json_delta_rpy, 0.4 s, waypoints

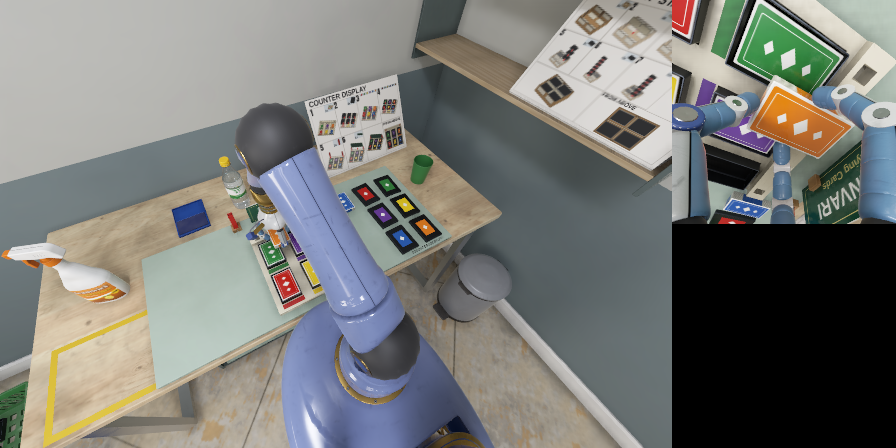R 506 53 71, 0 1 -100, 100 0 0, 56, tips 0 -32 145, 34 17 146, -34 17 146. Base. Camera 5 116 780, 52 -28 -81, -47 -88 0

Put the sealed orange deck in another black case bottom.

{"arm": {"position": {"x": -24.0, "y": -92.4, "z": 0.5}, "rotation": {"roll": -0.2, "pitch": 0.2, "yaw": -0.1}, "grip": 0.29, "thumb": {"thumb_x": 0.0, "thumb_y": 1.6, "thumb_z": -0.3}, "index": {"index_x": -9.7, "index_y": -3.0, "index_z": -2.0}, "middle": {"middle_x": 9.5, "middle_y": -2.7, "middle_z": -2.0}}}
